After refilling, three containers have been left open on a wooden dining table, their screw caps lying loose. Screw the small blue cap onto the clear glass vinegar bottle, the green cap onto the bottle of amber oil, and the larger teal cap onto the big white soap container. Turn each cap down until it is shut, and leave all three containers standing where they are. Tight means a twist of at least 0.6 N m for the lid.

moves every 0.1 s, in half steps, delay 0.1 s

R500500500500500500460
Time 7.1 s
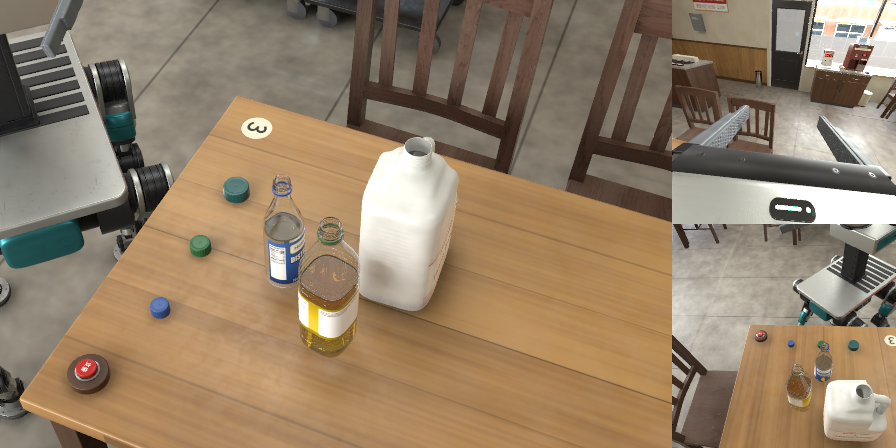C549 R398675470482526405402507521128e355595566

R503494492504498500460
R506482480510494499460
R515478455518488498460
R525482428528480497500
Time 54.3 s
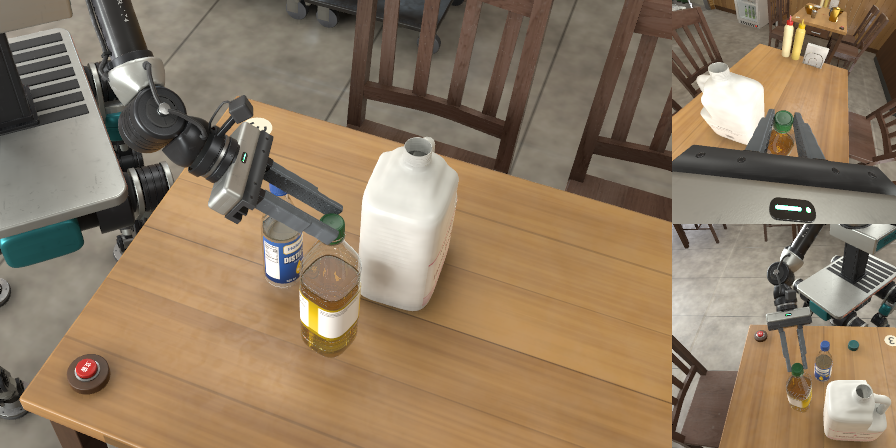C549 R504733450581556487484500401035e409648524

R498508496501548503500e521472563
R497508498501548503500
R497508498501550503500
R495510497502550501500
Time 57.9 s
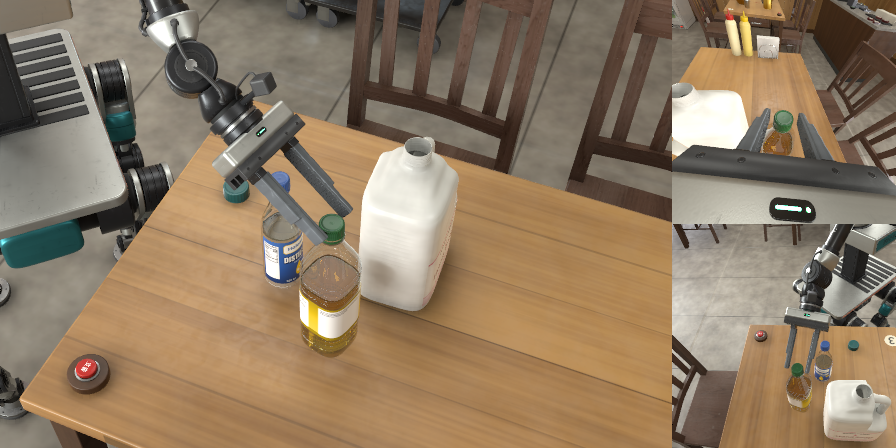C549 R503733449570556456447499415050e415641541

R501500503500454500500
R501500503500454500500
R501502503500454500500
R501500503500454500500
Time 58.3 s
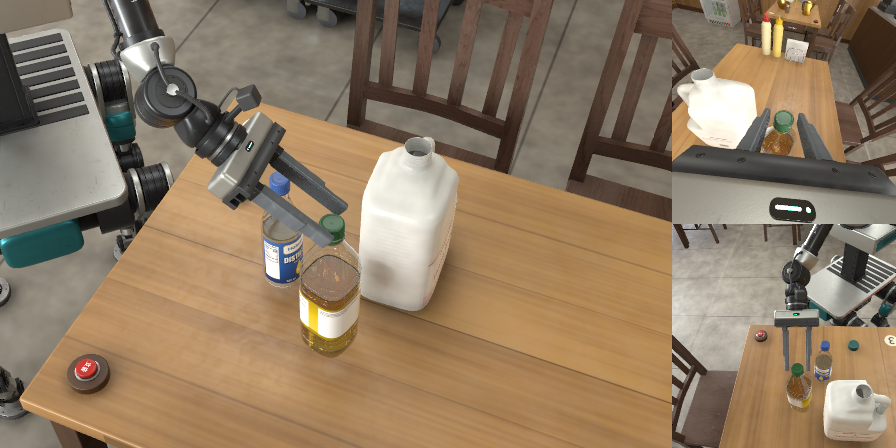C549 R504733450579556477472499404050e410643530

R498502503502454501500
R501500503502454501500
R499500502500454500500
R499500502501462498500
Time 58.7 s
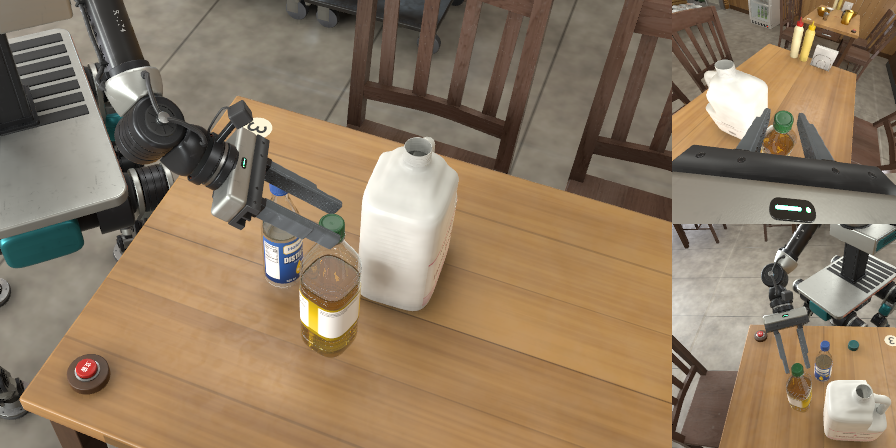C549 R504733450582557500500500400050e407651520

R499500502501470498500
R499500502
R499500502500492500500
hold
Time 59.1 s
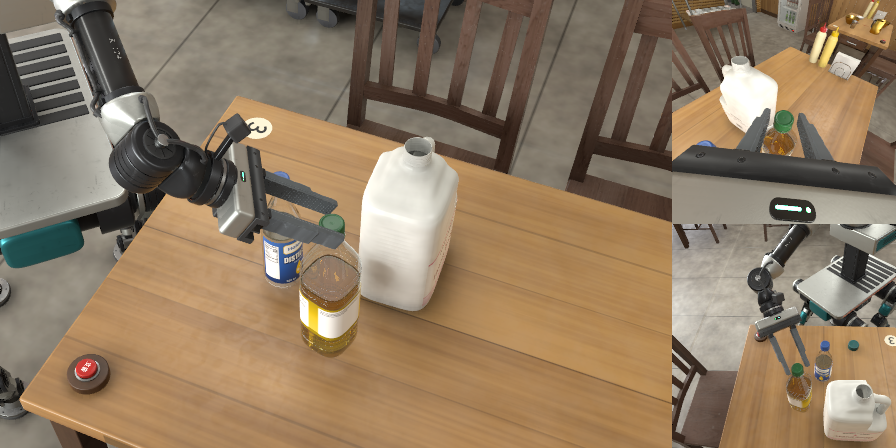C549 R503733451581557514517500401050e405661512

R500500500500500500460
R500500500500500500460
R500500500500500500460
R502500501500500500490
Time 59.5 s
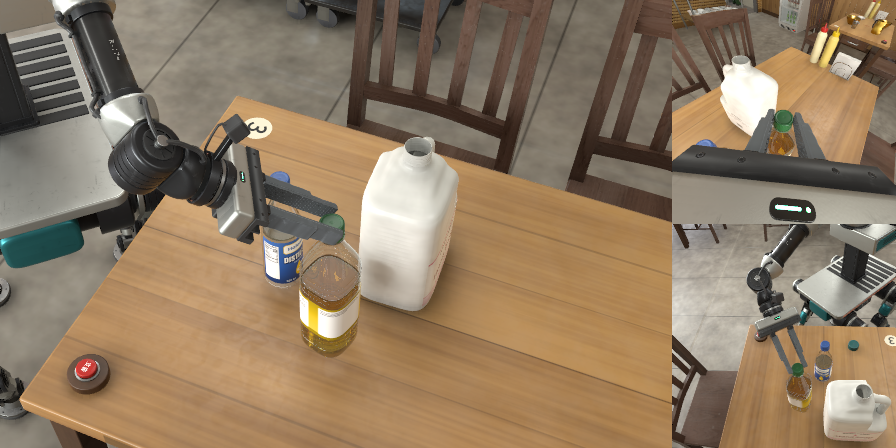C549 R503733451581557514517500401036e405661512

R502500501500502500490
R503504499500516500490
R501506498500532500500
R501506498500544500500
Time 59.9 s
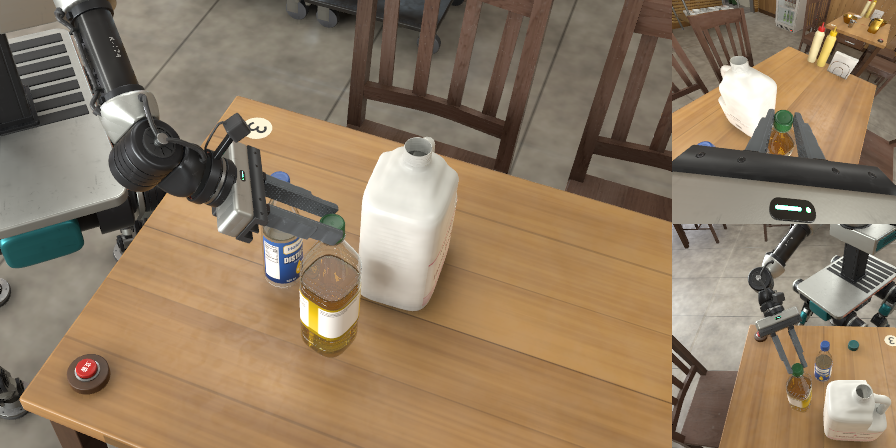C549 R503733450582557510512500401036e405660513

R499508497500548500500
R499508497499548502500
R499508497499548502500
R499508497499548502500
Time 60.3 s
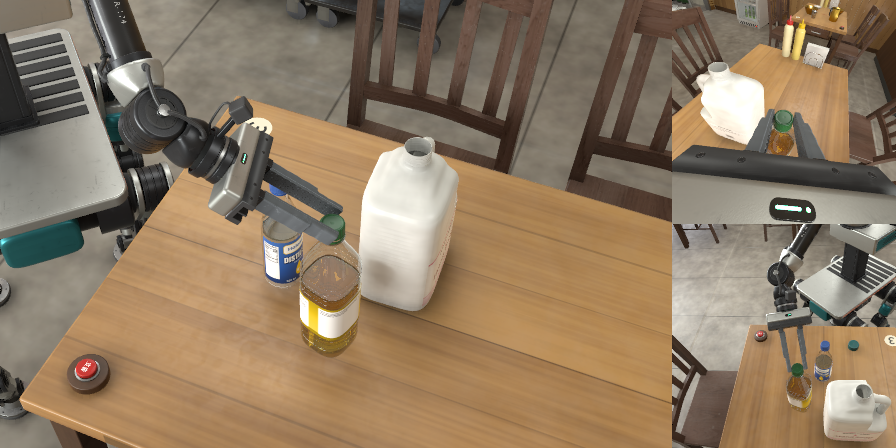C549 R504733450581557487484500401036e408648523

R498508496502548501500
R498508496501548503500
R497508498501550503500
R497508498501550503500
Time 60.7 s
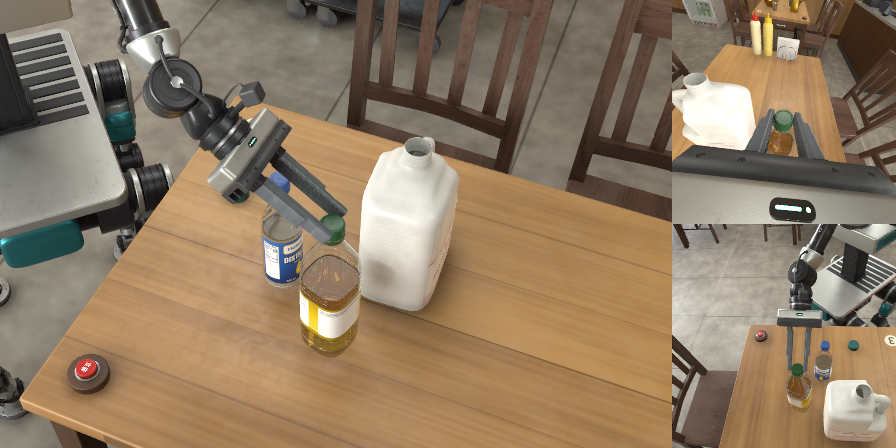C549 R503733449573557462454500411036e411641534

R497508498499550502500
R495508497501550503500
R495510497501550503500
R495510497501550503500
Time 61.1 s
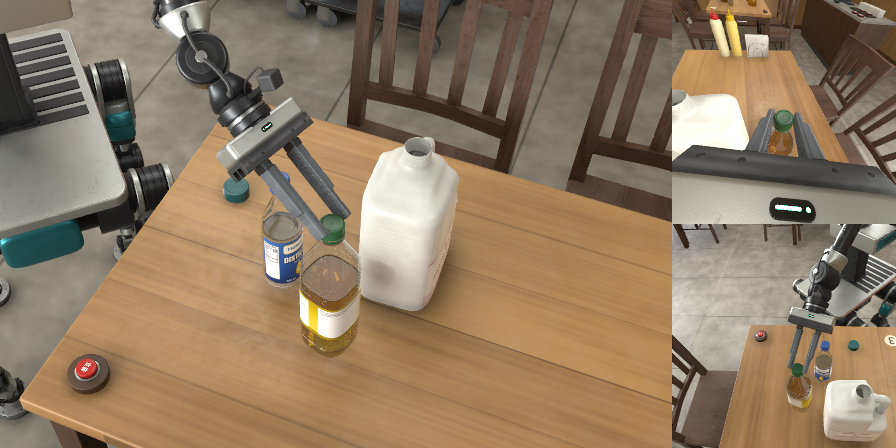C549 R503733449561557445433500426036e417642545

R495512497501550503500
R495514497501550503500
R492516497501550503500
R492516497501550503500
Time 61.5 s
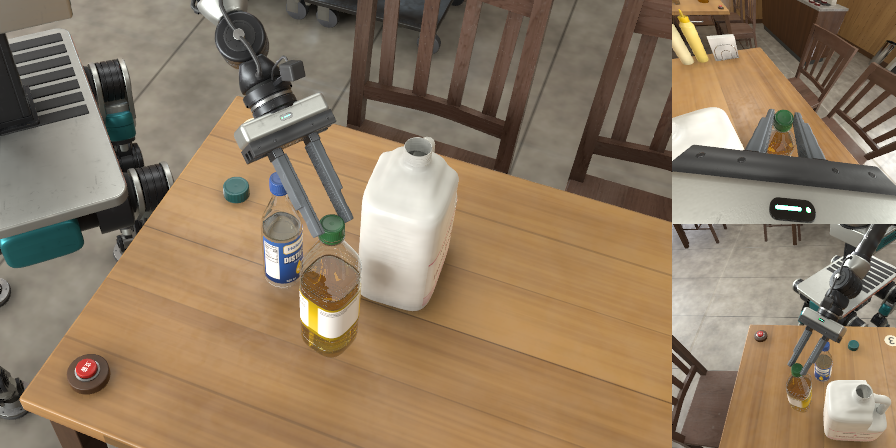C549 R503733449541557428413500451036e425651559

R494516498503548502500
R494512498502534501500
R494506498
R496506500
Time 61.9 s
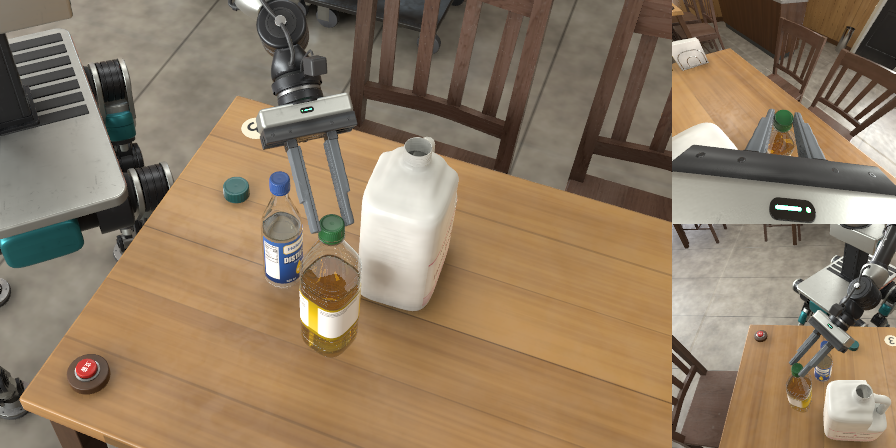C549 R502733449525556421405500469036e427657561

hold
R498506499
hold
hold
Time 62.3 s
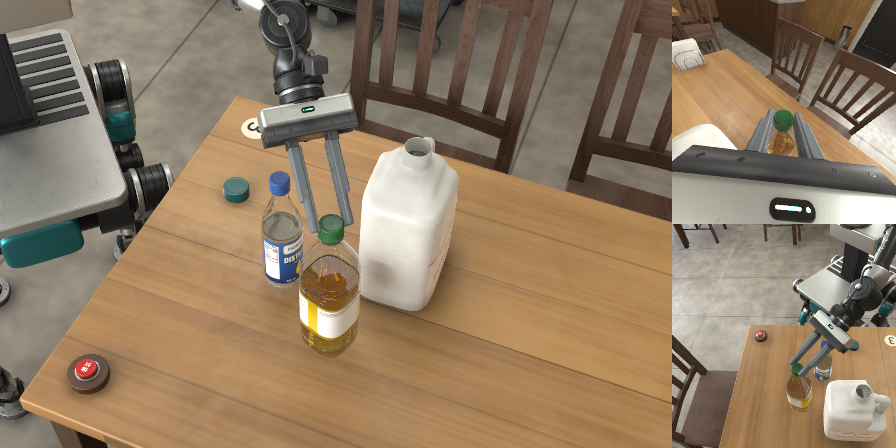C549 R502733449525556421404500470036e428658562

R498506499502502501515
hold
hold
hold
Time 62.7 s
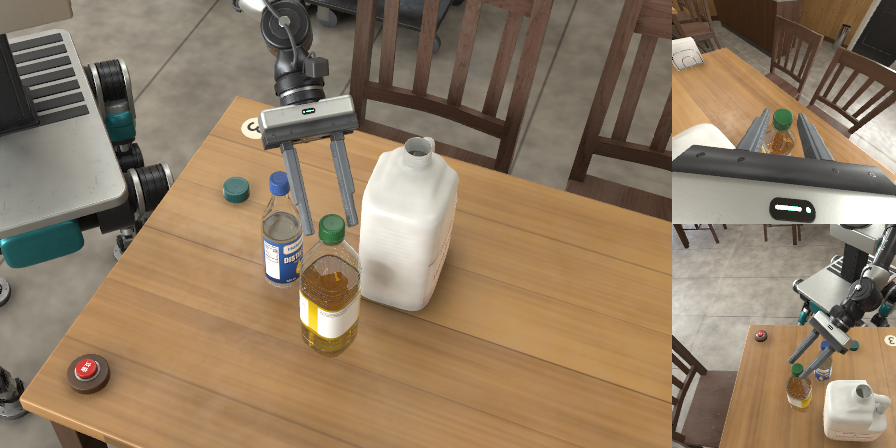C549 R502734449524557421404500471051e428658561

R498490499502494501500
R500476500505480503500
R500466500508470503500
R503466499509464504500
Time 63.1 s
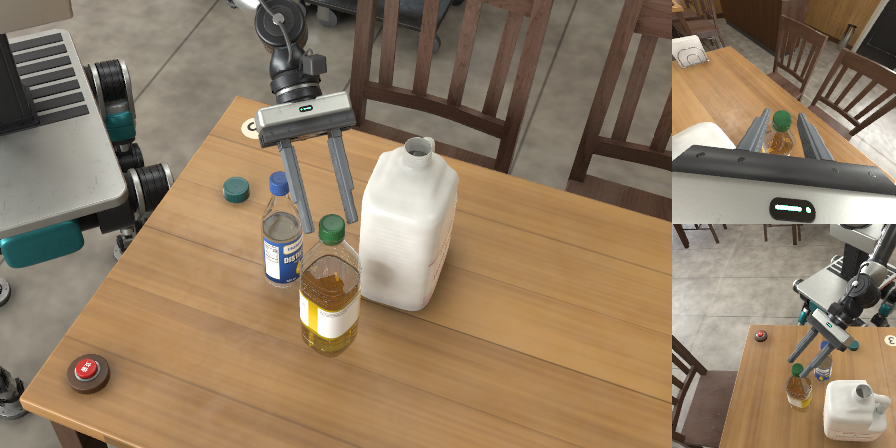C549 R502731448530559425407500463051e425651559

R503478502511462505500
R504488500513460506500
R502496501512460508500
R504498500512460508500
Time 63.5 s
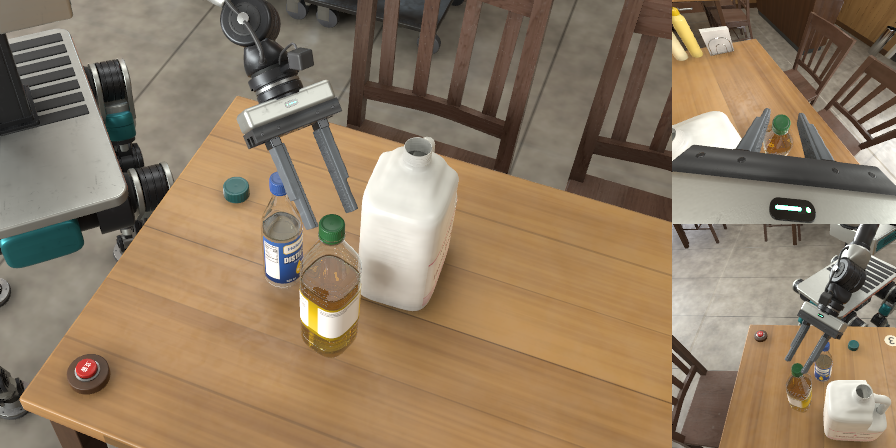C549 R502728449542564436416500445051e418642550

R503500502510460507500
R503498502510460507500
R503500502509464508500
R503502502507470507500
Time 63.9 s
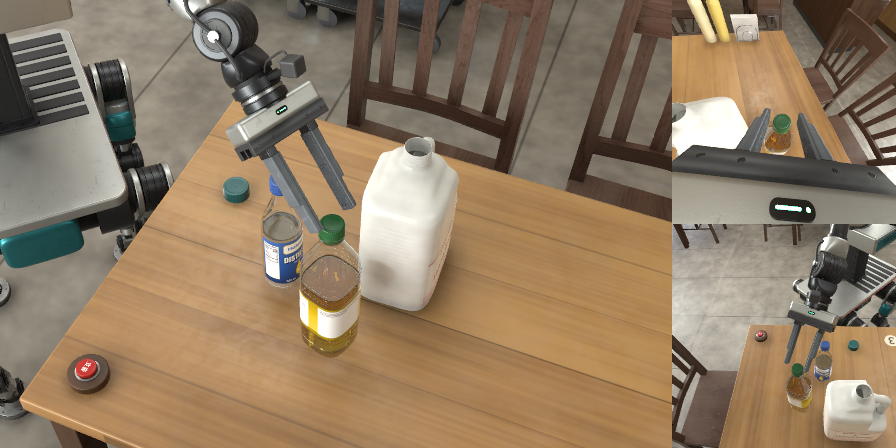C549 R503728449552570450431499427051e406635532

R502504501505480503500
hold
R500502500
R500502500502498501500
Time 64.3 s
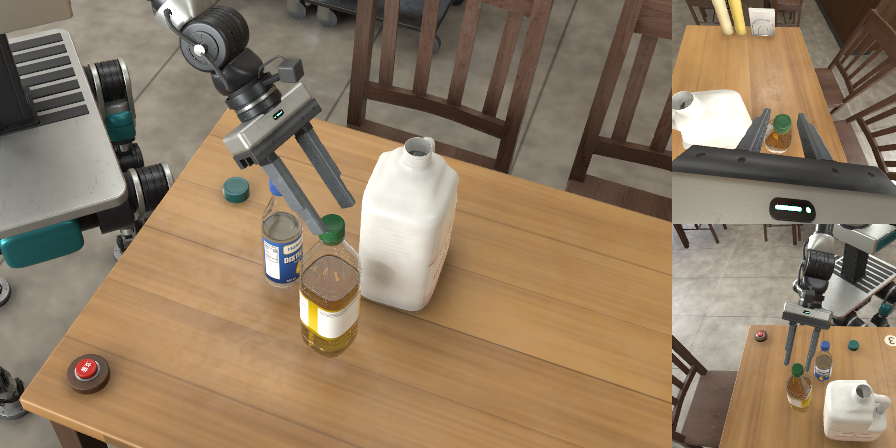C549 R503729449555572458440499420051e398636520

hold
hold
hold
hold
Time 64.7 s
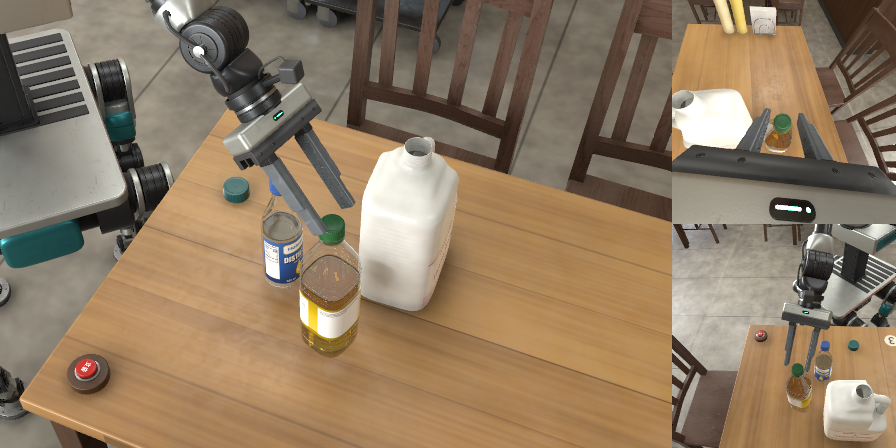C549 R503729449555572459440500420051e397637519

R500500500500500500481
hold
hold
hold
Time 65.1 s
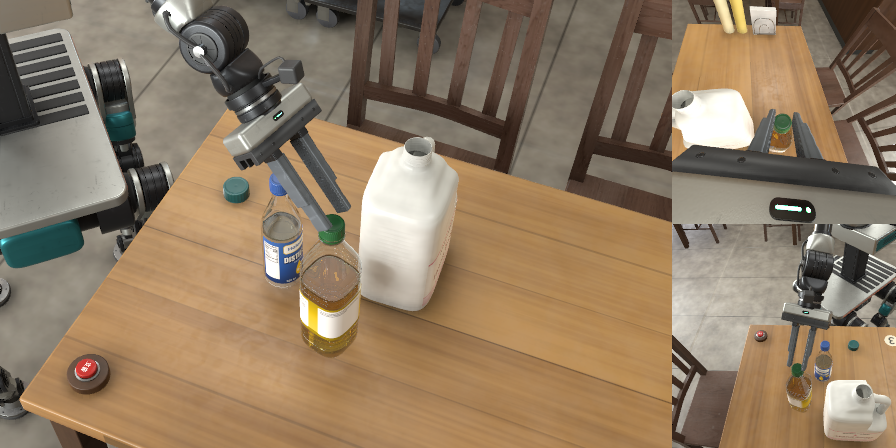C549 R503729449555572459440500420032e397637519

R501502498
R502504497
R502512497500502500500
R501522498502504501500
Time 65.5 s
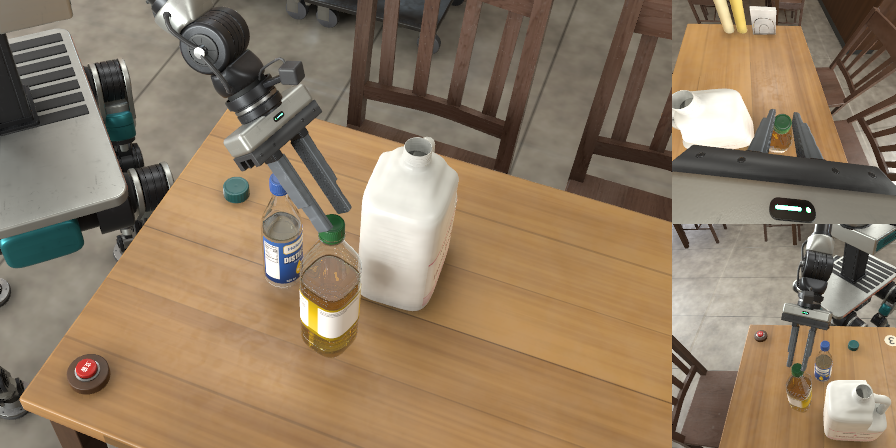C549 R504729449555573459440500420032e397637519

R496534502504510505500
R492550505507520507500
R491560503506532509500
R489568502507542512500
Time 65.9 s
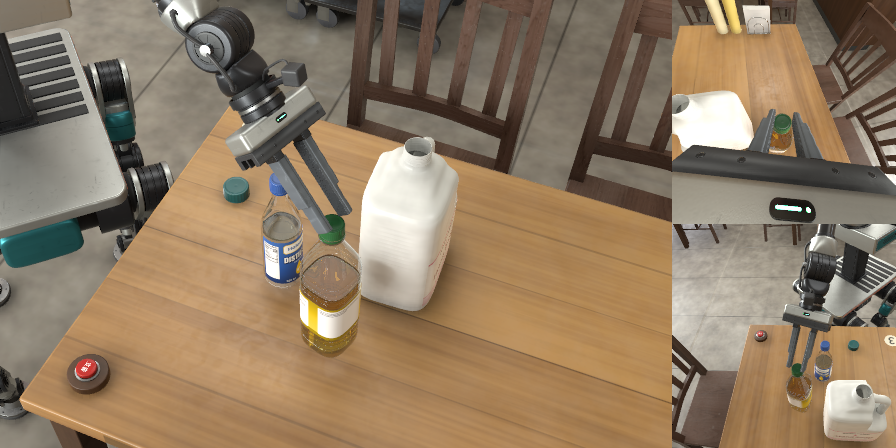C549 R503730448551573454433501426032e402638523

R486572503507546512500
R487572501508550510500
R487570501506542509500
R489570502508528510500
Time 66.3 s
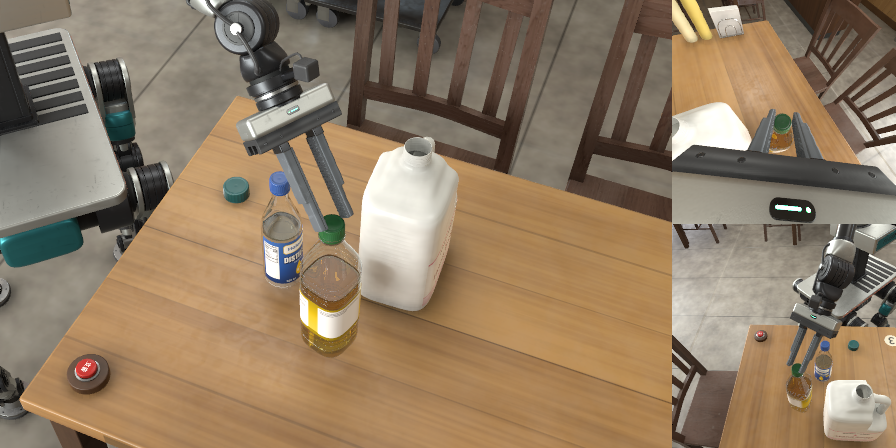C549 R503730448540573444418500442032e410640532

hold
hold
hold
R491572503509510508500
